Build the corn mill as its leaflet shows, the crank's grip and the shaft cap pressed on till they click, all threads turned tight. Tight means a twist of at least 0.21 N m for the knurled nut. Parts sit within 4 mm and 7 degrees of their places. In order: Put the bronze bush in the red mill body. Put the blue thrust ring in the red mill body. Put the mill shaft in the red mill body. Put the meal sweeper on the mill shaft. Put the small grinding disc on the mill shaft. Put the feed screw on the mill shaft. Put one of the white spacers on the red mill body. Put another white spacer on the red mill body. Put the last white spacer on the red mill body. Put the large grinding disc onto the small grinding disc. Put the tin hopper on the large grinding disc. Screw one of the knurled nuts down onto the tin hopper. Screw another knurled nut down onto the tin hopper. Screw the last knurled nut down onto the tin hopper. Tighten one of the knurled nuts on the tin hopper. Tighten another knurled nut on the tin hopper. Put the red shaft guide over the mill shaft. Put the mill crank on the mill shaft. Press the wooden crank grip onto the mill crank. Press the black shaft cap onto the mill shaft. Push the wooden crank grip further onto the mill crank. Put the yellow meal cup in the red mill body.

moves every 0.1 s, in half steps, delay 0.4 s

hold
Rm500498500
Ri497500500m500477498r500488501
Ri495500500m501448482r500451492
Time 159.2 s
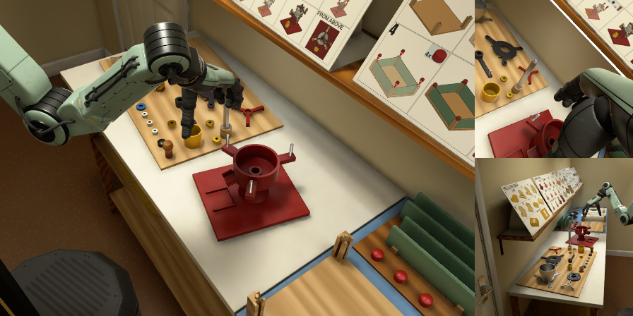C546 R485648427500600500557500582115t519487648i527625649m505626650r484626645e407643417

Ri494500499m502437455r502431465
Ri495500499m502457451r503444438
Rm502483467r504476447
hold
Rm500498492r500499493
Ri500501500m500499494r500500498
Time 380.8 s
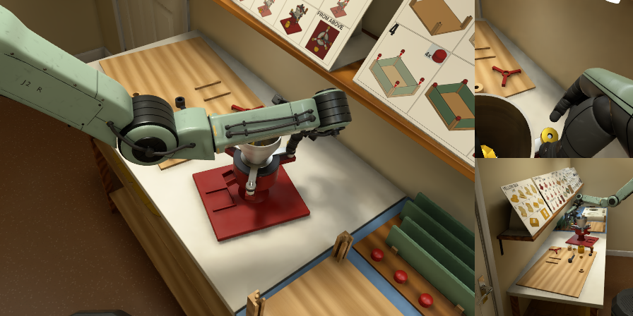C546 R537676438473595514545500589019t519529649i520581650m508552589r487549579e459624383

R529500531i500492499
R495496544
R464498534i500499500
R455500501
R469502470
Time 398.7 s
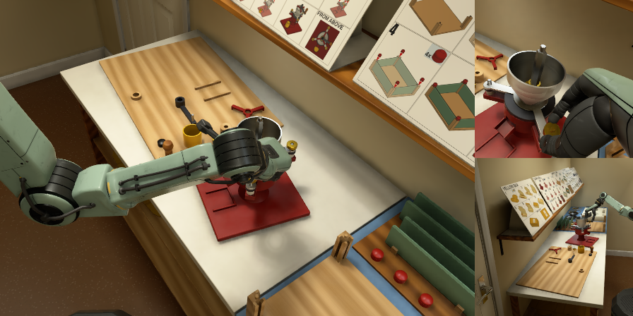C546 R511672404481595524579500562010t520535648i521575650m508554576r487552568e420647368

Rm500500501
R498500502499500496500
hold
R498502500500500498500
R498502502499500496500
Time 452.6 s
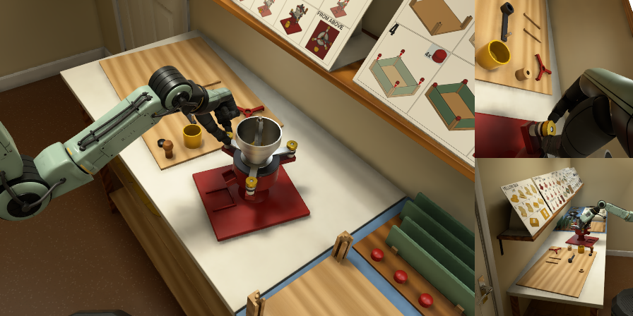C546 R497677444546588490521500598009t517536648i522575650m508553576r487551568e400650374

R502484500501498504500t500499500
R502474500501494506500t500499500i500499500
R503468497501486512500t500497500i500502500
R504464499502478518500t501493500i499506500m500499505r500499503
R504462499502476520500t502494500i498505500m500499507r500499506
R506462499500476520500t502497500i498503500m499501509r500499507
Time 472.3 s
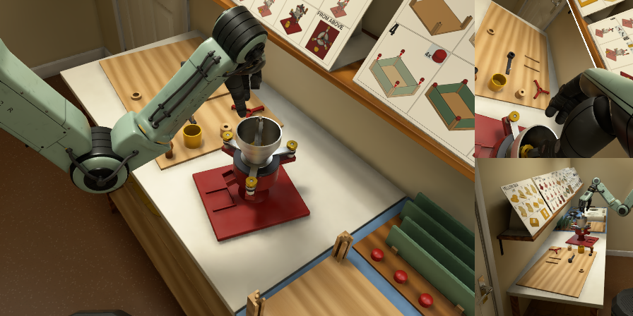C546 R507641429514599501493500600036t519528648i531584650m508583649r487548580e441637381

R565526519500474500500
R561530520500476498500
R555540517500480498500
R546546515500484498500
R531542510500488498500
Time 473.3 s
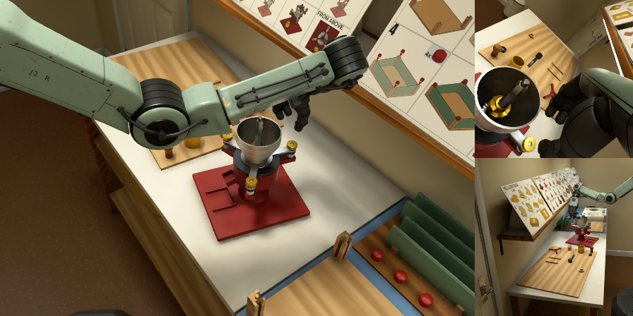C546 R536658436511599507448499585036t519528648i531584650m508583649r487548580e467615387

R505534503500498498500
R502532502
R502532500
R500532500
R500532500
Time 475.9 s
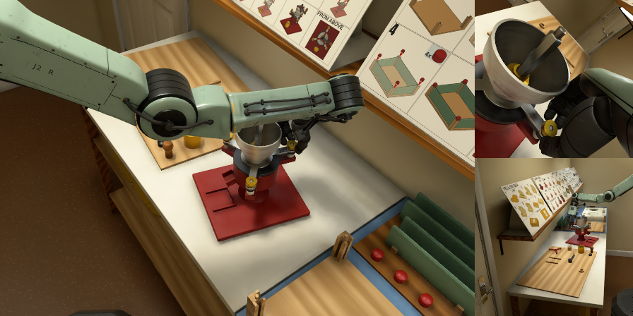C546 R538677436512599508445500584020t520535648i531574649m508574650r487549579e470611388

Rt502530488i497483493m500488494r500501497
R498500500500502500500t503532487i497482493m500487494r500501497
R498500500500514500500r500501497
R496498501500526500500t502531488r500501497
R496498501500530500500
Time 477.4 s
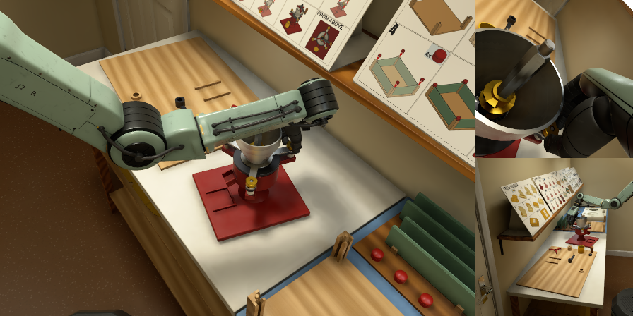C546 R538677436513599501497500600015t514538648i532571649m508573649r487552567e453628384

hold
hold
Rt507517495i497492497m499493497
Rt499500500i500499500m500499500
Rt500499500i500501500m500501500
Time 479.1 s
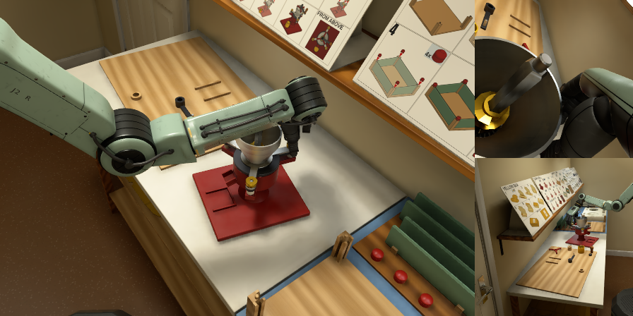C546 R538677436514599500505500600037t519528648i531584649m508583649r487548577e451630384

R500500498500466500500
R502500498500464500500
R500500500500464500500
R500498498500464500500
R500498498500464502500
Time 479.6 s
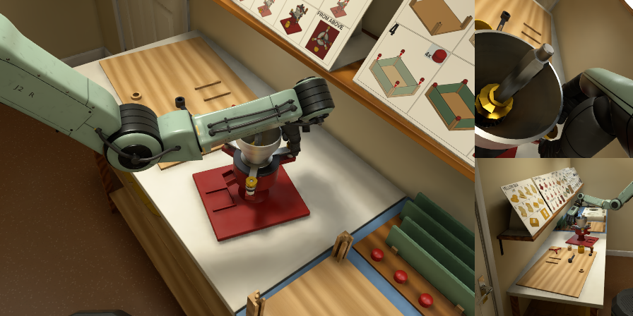C546 R538677436514599502485500599037t519528648i531584649m508584650r487549579e456626385

R502500500500468502500
R502500500498472500500
R500498498498482500500
R498498500500494500500
hold
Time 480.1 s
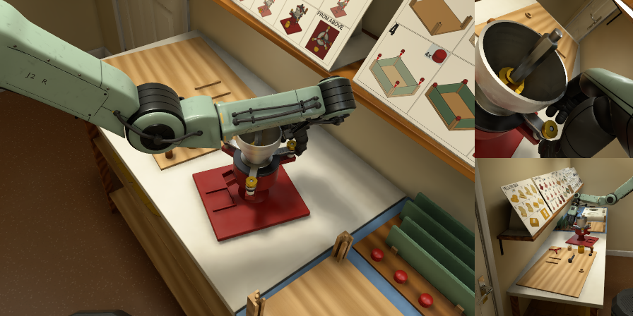C546 R538677436512599507453499588037t519528648i531584649m508584650r487549579e467615387

R500500500500500500500
hold
R500500500
Rt501502501i500498501m500496500
Rt501504501i500497501m500494500
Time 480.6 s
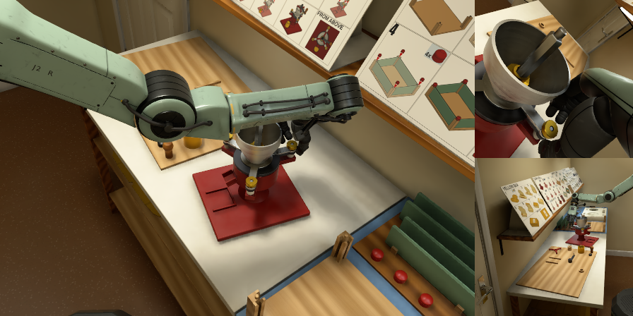C546 R538677436512599508445500584037t519528648i531584649m508584650r487549579e470612388

Rt500504500i500496500m500494499
Rt500506500i500494500m500494500
Rt500505500i500494500m500495500
Rt500505500i500494500m500495500
Rt500499500i500494500m500495500
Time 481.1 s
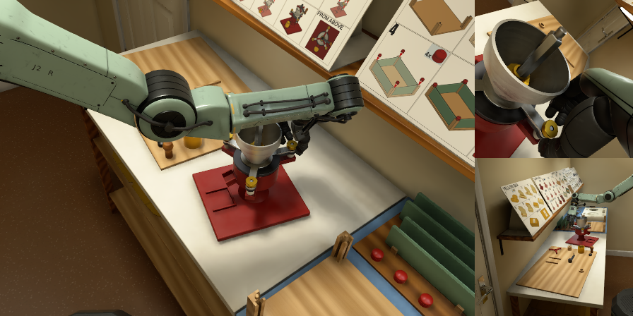C546 R538677436512599508446500584028t519532649i531580650m508578650r487549579e470612388

Rt500507498i500496499m500497499
Rt502521494i498491497m500492496r500500498
Rt504534488i498486494m499487493r500500496
Rt504536486i497484494m499485493
Rt505536486i497483494m499484493r500500497
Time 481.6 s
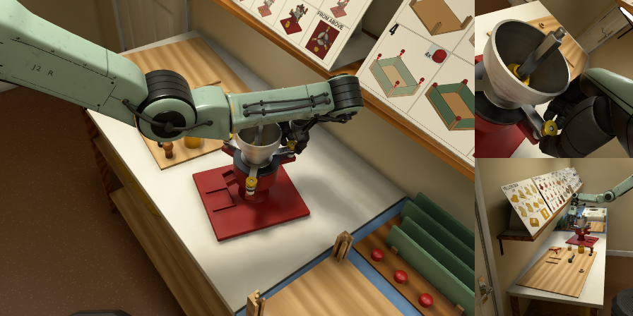C546 R538677436512599508446500584021t519534649i531574651m508573651r487549579e470612388

Rm499484492r500500497
Ri497482493r500500497
R500498500500508500500t507535486r500501497
R500498502500520500500r500501497
R498498502500530500500
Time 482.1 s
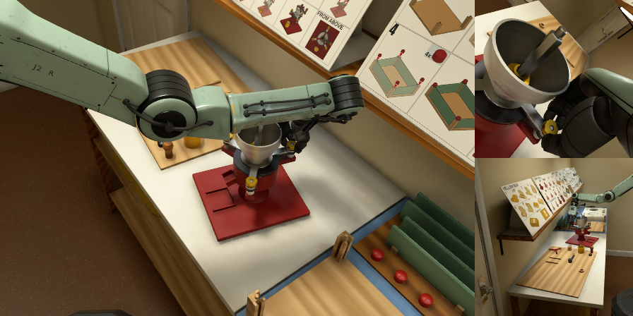C546 R538677436511599508445500584017t518537649i530574650m508572649r487549573e470612388

R498498502500534500500m500484493r500501497
R498498502500534498500
R498498502500532498500
R498498500500532500500t512535486i497483494m499486493r500501499
R498498500500534500500
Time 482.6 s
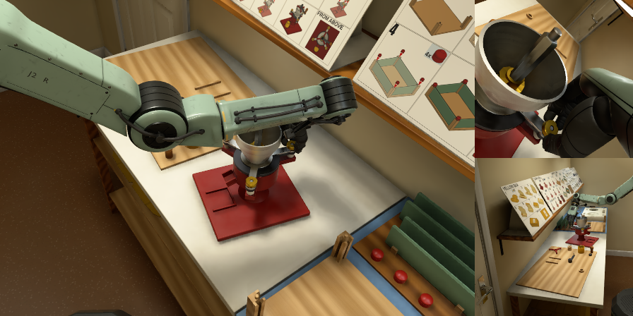C546 R538677436512599505463500593016t515537648i530573650m507572649r487550570e464619386

R498498502500534498500
R498498502500532498500t514535486
R498498502500526498500
Rt515536485
hold
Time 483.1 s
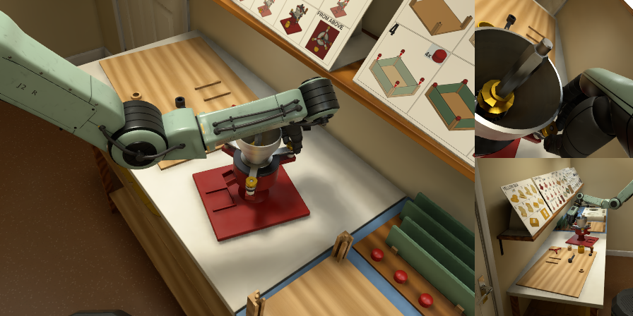C546 R538677436513599501493500600015t514537648i531573650m507571649r487551568e455627385

hold
Rt506518495i498491498m500492497
R502498502502502500500t499500500i500499500m500499500
Rt499499500i500500499m500501500
R502500502i500501499
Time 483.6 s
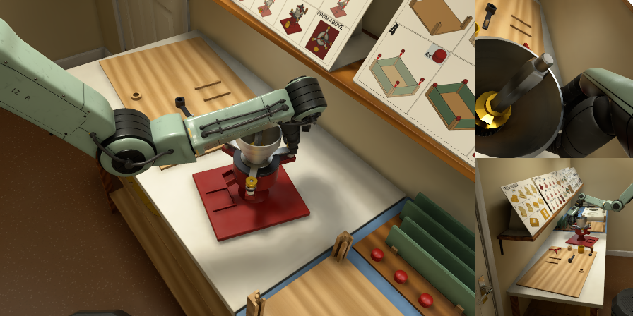C546 R538677436514599499504500600015t517538648i531572650m507572649r487551568e451630384

Rt501501499m500501499
Rt500500499i499501500
Rt500497499i499505500m500505500r500500501
Rt502493500i499510501m500508501r500498505
Ri499509500m501508500r500499506
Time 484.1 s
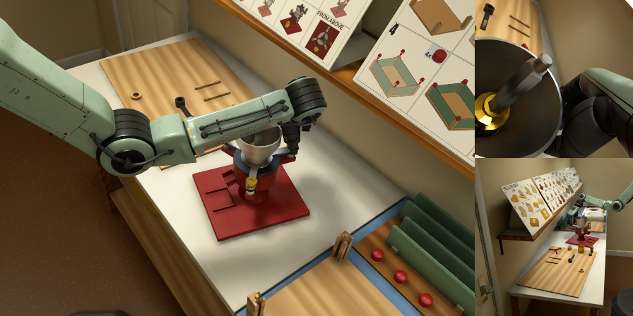C546 R538677436514599500505499600021t517534649i532575649m507573649r487551568e451630384

Rt502497500i500504500m501505500r500499507
Rt501500500r500499506
Rr500498505
Rr500499503
Rm500501500
Rr500500501
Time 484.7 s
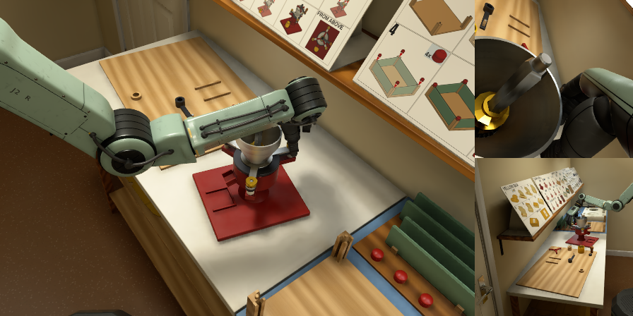C546 R538677436514599500505499600036t519528648i531584650m508583649r487549576e451630384

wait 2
R498476498498502500500
R495448495498506500500
R489428486500516502500
R481420478501528504500
R476422472501534504500
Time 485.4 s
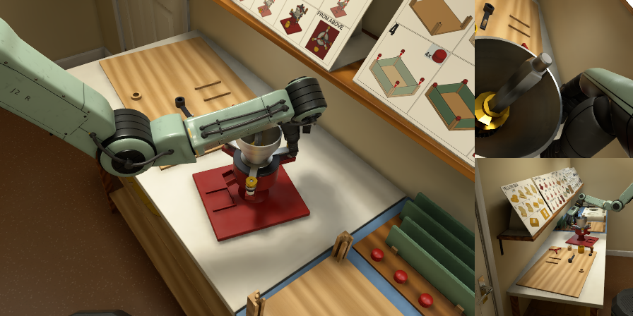C546 R538677436514599500505500600036t519528648i531584650m508584649r487548580e451630384

R476428472501536504500
R476436472501536504500
R478442472501534506500
R477450470501534506500
R477460470501536504500
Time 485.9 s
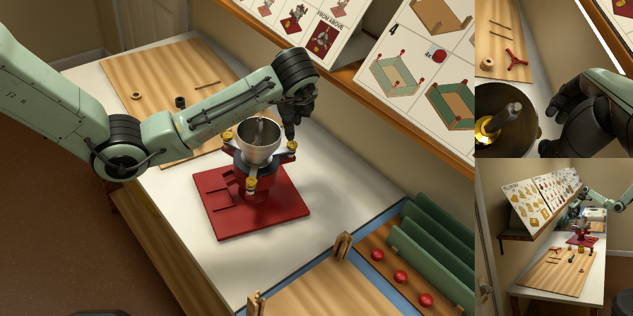C546 R533654430511599497531499595036t519528648i531584650m508584649r487548580e446634382

R475470471501536504500
R475478471501536506500
R475492471501536506500
R478502472501534504500
R478512472500534502500
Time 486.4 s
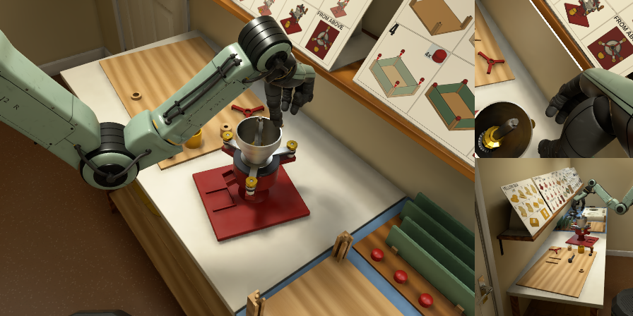C546 R526641422507600496561499579036t519528648i531584650m508584649r487548580e441637381

R475522471502536502500
R475534471503536503500
R476542472502534502500
R476552474500532502500
R480556476500528502500
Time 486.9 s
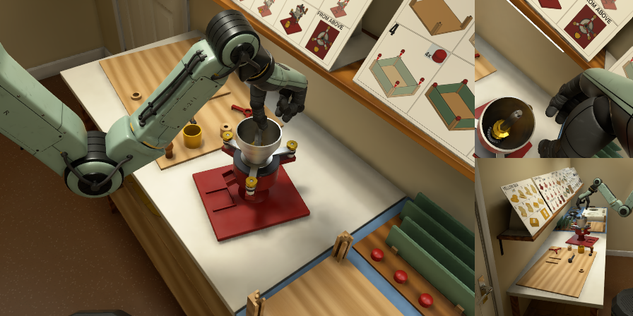C546 R520642415503600497583499556036t519528648i531584650m508584649r487548580e432642379

R486550483502520500500
R489540488502514500500
R494534491500510500500
R495534495500506500500
R495534497500504500500
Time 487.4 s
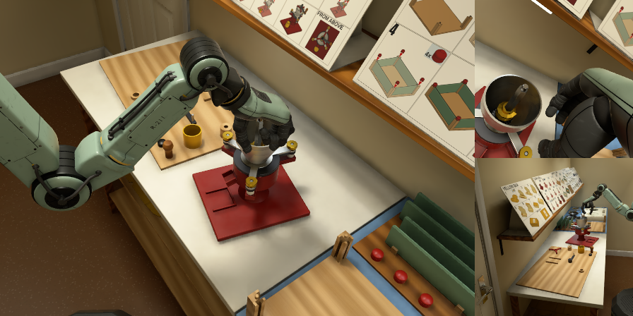C546 R513656407500600500596500527036t519528648i531584650m508584649r487548580e417647376

R497534497500504500500
R497532497500504500500
R497532497
R498534498500502500500
R500534500
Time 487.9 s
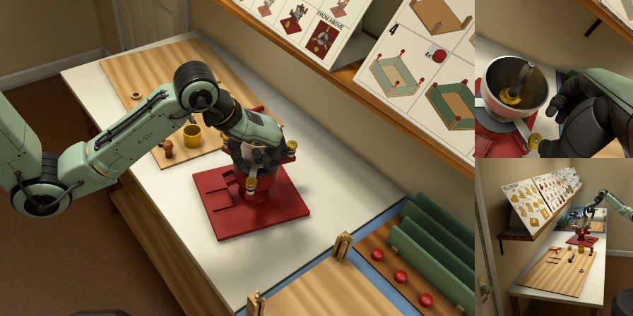C546 R512666406500600500598500521036t519528648i531584650m508584649r487548580e410649374

R500532500
R500528500
R500516500
hold
hold
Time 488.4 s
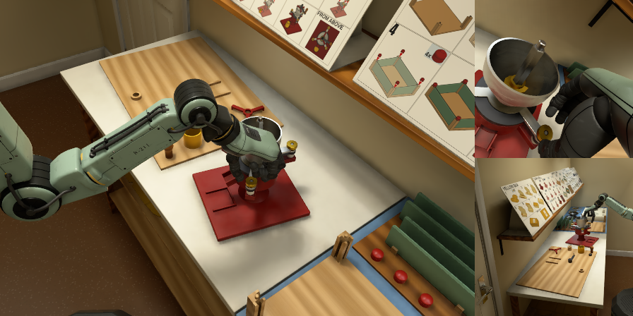C546 R512674405500600500598500519036t519528648i531584650m508584649r487548580e406649373

hold
Rt500502500i500497500m500497500
Rt500504500i500496500m500496500
Ri500496500m500496500
Rt500503500i500496500m500496500
Rt500503500i500496500m500496500
Rt500503500i500496500m500496500
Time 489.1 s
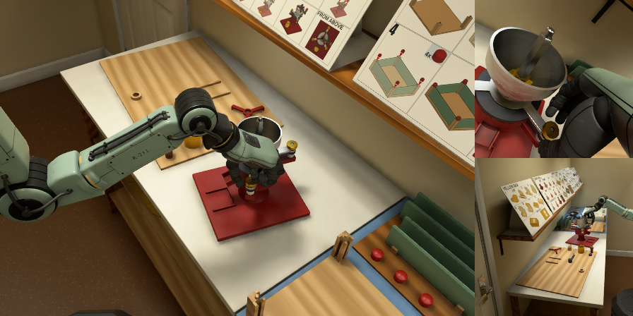C546 R512677405500600500598500519034t519530648i531582650m508582650r487548580e405649373

Rt500503500i500496500m500496500
Rt500498500i500496500m500496500
Ri500495500m500501500
Ri500495500m500501500
Ri500498500
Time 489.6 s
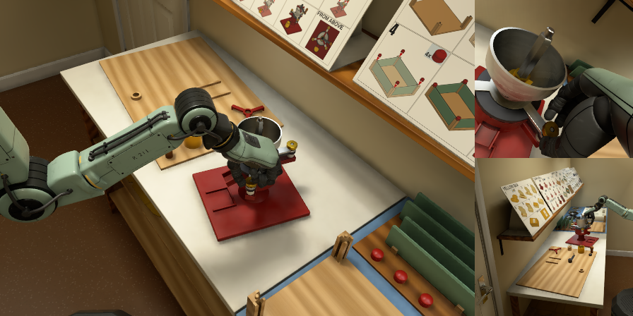C546 R512677405500600500598500519023t519534648i531576650m508576650r487548580e405649373

Rt501511498i499496498m500494498r500500499
Rt502523494i498490496m499488496r500500496
Rt502524492i498488495m499488495
Rt502524492i498487495r500500496
Rt502527490i497485494m499488494r500500497
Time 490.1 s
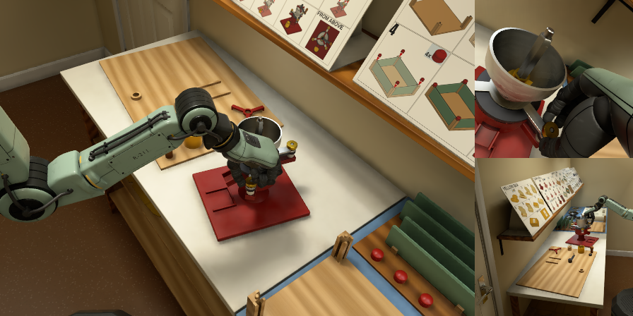C546 R512677405500600500598500519021t519533648i531572650m508575650r487548580e405649373

Rt503530489i497483493m499486493r500500497
Rt503531488i497482493m500485493r500501497
R500500500500508500500m500486494r500501497
R500500500500520500500t502531488r500501497
R500502502500528500500
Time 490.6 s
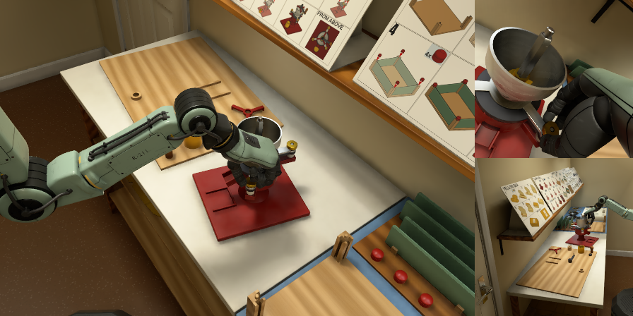C546 R512677405500600500598500519017t520536648i531572650m507573649r487548573e405650372

R502502502500532500500r500501498
R502500500500534500500
R502500500500534500500t506531489i496485494r500501498
R502500500500534502500
R502500498498534502500t509531488m500485493r500501499
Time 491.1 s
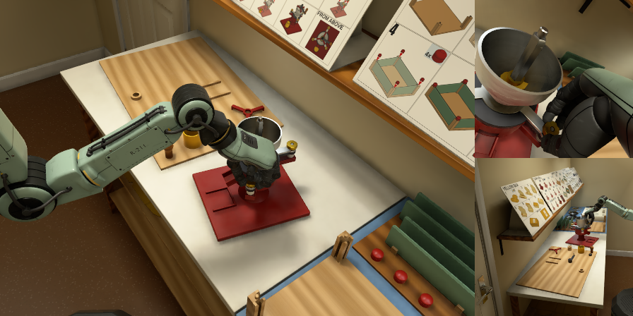C546 R511677405500600500600500496015t516537647i532570649m508573649r487550569e405649373

R500502498498534500500
R500500498500534500500t511531488m499485493
R500500498500532500500
R500502498500532500500
R500500498500534502500
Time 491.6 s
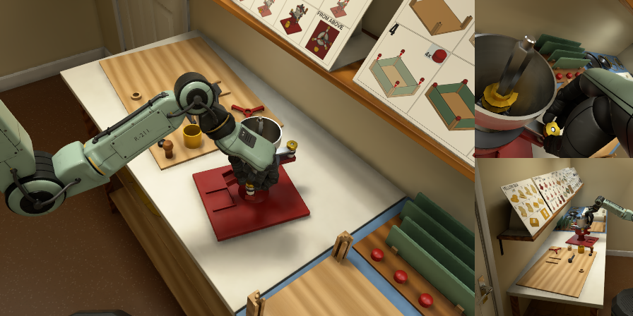C546 R512677405501600500593500464015t514537647i531569649m509573649r487551567e408649376

R500500498498534502500t512530489
R500500498498528502500
Rt514531489
R499500496500504500500
hold
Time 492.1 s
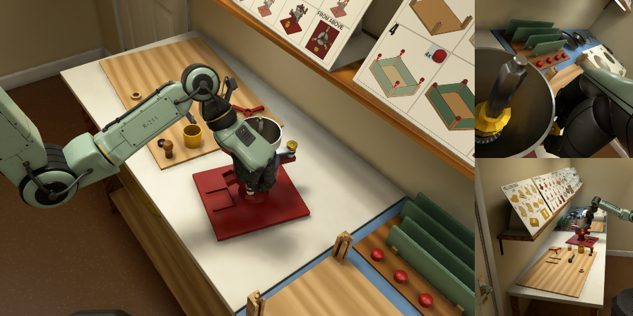C546 R512677405500600500579500439015t514537647i531569649m507573649r487551567e413647381

hold
R500500498500500500500t515531488m500484493
hold
hold
hold
R500500500500500500500
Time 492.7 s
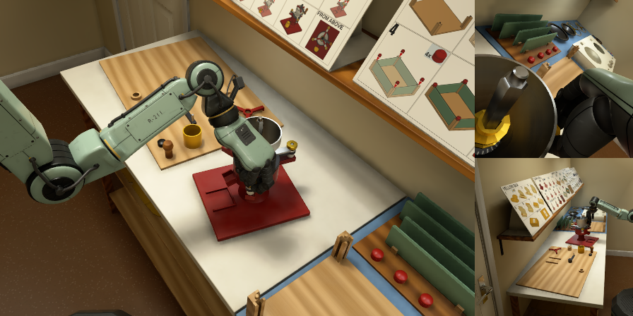C546 R512677406500600500576500435015t514537647i531569649m507573649r487551567e414647381

hold
hold
hold
Rt510523493i497489496m499488495
Rt503507499i499497499m500496499
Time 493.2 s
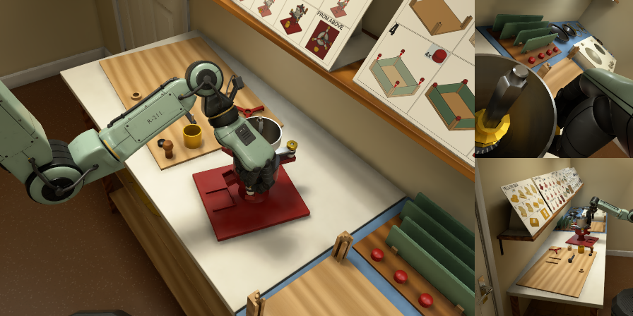C546 R512677405501600500577500436016t516537648i531569649m508574649r487551567e414647381

Rt500499500i500501500m501500500
Rm500501500
Rt501500500i500501500
Rt501500500m500501500
Rt501498500i500503500m500503500
Rt502494500i500510500m500508500r500498504
Rt503492500i500514500m500509500r500497507
Rt502496500i499509500m500505500r500498509
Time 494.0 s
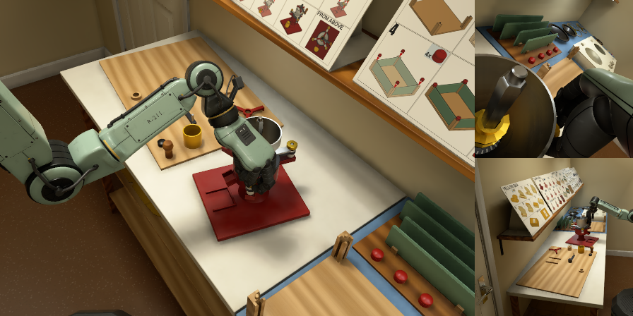C546 R512677405501600500576500435021t516534648i532572650m508576650r487551567e414647381

Rt502500500i499503500m500501500r500499507
Rr500500505
R500500500500498500500
R500500498500490502500
R500500498500478502500r500500501
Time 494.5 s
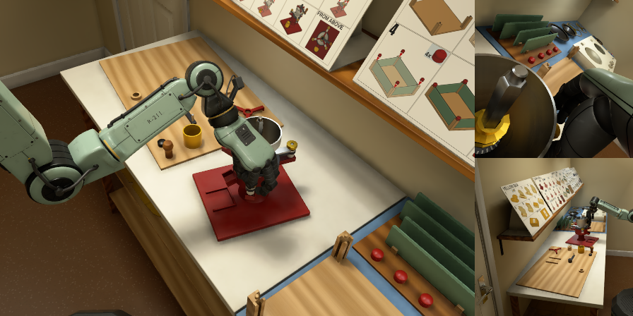C546 R512677405501600500576500435038t519528648i531584650m508584650r487548577e414647381

R500500498500468500500
R500500500500464498500
R500500500500464498500
R498498500500464500500
R500498500502464500500
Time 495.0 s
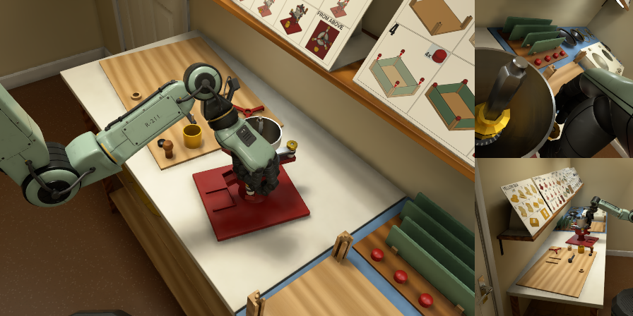C546 R512678405499600500585500448037t519528648i531584650m508584650r487548580e412648379

R500500500502464500500
R500500498500464500500
R500500498500464500500
R500500500502464500500
R500500500502466500500
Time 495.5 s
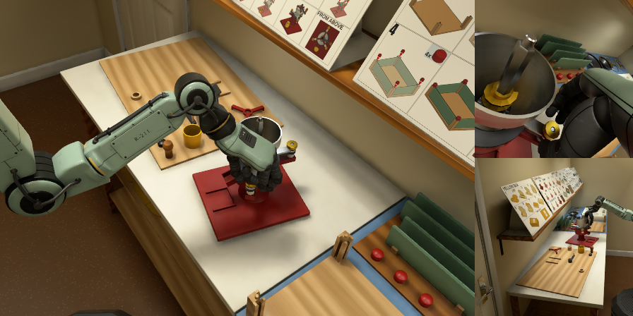C546 R512677405500600500598500481036t519528648i531584650m508584650r487548580e407649375

R500498500500472498500
R500498500500480500500
R500500500500488500500
hold
hold
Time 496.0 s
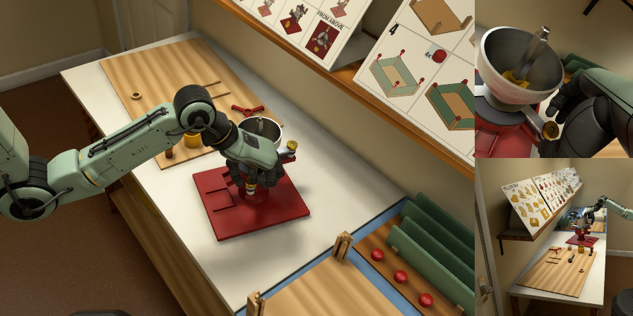C546 R512677405500600500599500514036t519528648i531584650m508584650r487548580e405650373

Rt500499500i500501500
Rt500502500i500497500m500496500
Rt500503500m500495500
Ri500496500m500495500
Rt500503500i500496500m500495500
Ri500496500m500495500
Rt500503500i500496500m500495500
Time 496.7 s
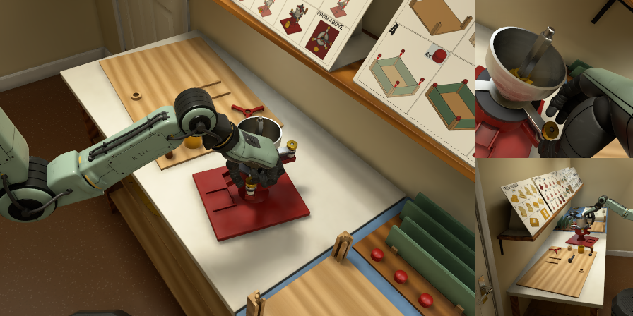C546 R512677405500600500598500520034t520529648i531583650m508582650r487548580e405649373

Ri500496500m500495500
Rt500500501i500496500m500495500
Rt500498500i500496500m500500499
Ri500496500m500501499
Rt500508498i499498499m500495498
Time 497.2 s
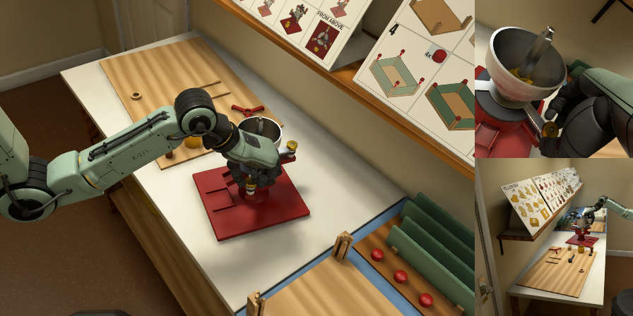C546 R512677405500600500598500519022t520533648i531576650m508573650r487548580e405649373

Rt501519496i499494498m500490497r500500497
Rt502523494i498491497m499488496r500500496
Rt503524493i498489496m499488495
Rr500500497
Rt503527491i498487495m500486493r500500497
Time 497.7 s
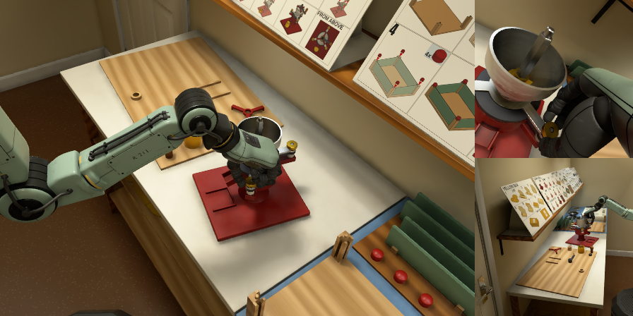C546 R512677405500600500598500519020t519534648i531573650m508572649r487548580e405649373

Rt504530489i498486495m499485493r500500497
Rt504533487i498485494m499483492r500501497
R500500500502510500500r500501497
R500500500502524500500t503529490i497487495m499485493r500501497
R500500502500532500500t503524492i497489496m499487494r500501497
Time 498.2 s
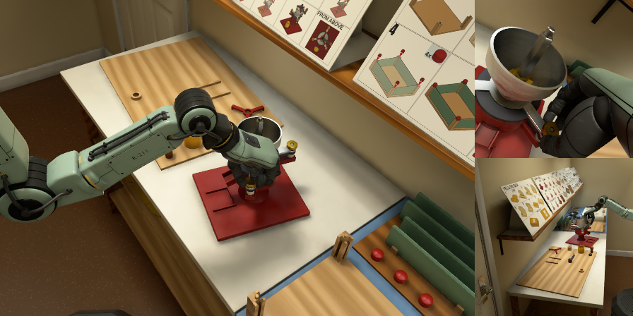C546 R512677405500600500598500520017t519535648i531572649m508571649r487549574e405649372

R500500500498534500500t505528490i497488496m499485493
R500500500500534500500t507531488i498486495m500483492r500501498
R500500500500534500500t509533487m499482491r500502499
R500500500500534502500
R500500500500534502500t512533488m499481491
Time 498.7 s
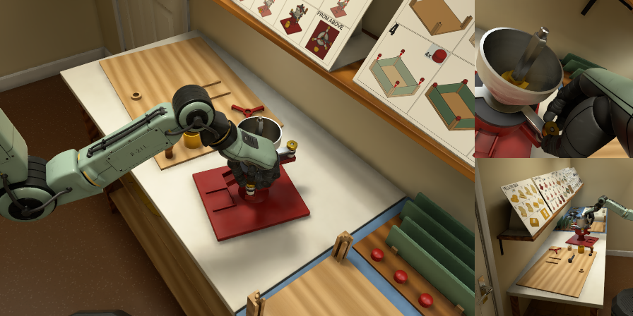C546 R512677405500600500600500498017t516536648i531572649m507572650r487550569e405649373

R500500502500534500500
R503498503500534500500i496485494m500486493
R503498505498534500500
R503500505498534500500t514532488i496484494
R503500503500534500500
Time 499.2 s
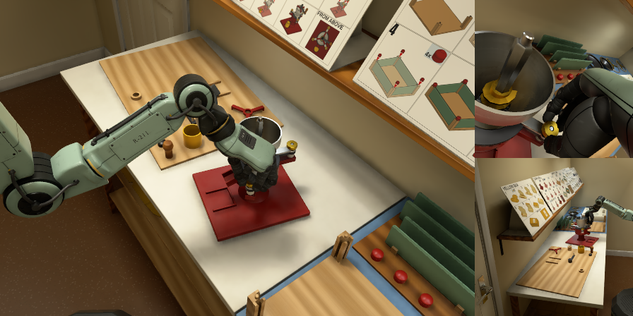C546 R511678404500600500594500466014t514537647i532572649m507569649r487552568e408649376

R502498502500534502500t517532488
R500500502500524502500
R500500500500512500500i496486494m501483492
hold
hold
